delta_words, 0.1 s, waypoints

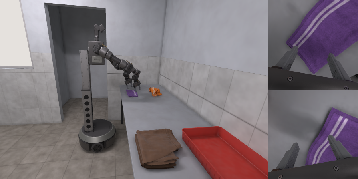R 74 560 1754, 21 96 16, -70 26 -67, 72. L -43 559 1875, 28 95 10, -68 28 -68, 72. Base. Camera 638, 1 30 95, 100 -4 0

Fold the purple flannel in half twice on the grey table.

R right 1 away 7 tipnear 2 ccw 5 tipleft 2 L left 5 near 9 tipnear 2 ccw 5 tipleft 1 B500500500
